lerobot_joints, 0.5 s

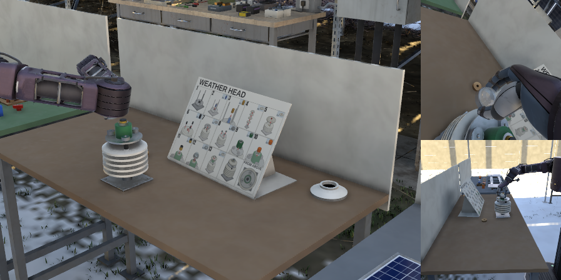R joints 73 52 -79 127 48 -70 56, 471 -99 205, 5 2 -100, 93 37 5, 36, tips 13 14 105, 20 62 105, 5 63 105, -9 36 47, -18 35 43. Torso joints 759. Base. Camera -552 -1551 791, 66 65 -36, 70 -71 -1
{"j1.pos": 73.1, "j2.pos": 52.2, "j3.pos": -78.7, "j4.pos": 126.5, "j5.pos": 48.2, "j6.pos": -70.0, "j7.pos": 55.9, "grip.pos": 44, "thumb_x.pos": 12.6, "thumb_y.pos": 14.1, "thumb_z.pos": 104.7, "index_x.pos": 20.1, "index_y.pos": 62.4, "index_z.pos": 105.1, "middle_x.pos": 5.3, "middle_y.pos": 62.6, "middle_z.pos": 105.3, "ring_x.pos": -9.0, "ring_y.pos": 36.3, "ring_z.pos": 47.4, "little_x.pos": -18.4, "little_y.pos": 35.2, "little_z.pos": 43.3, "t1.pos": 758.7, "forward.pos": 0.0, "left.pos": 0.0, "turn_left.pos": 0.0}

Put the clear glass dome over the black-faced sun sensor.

{"j1.pos": 75.4, "j2.pos": 67.3, "j3.pos": -76.7, "j4.pos": 130.5, "j5.pos": 55.1, "j6.pos": -67.0, "j7.pos": 52.3, "grip.pos": 26, "thumb_x.pos": 12.7, "thumb_y.pos": 24.2, "thumb_z.pos": 103.4, "index_x.pos": 19.5, "index_y.pos": 59.5, "index_z.pos": 104.9, "middle_x.pos": 5.2, "middle_y.pos": 57.5, "middle_z.pos": 104.4, "ring_x.pos": -9.1, "ring_y.pos": 36.5, "ring_z.pos": 47.2, "little_x.pos": -18.1, "little_y.pos": 35.0, "little_z.pos": 43.5, "t1.pos": 758.9, "forward.pos": -0.1, "left.pos": 0.1, "turn_left.pos": 0.0}
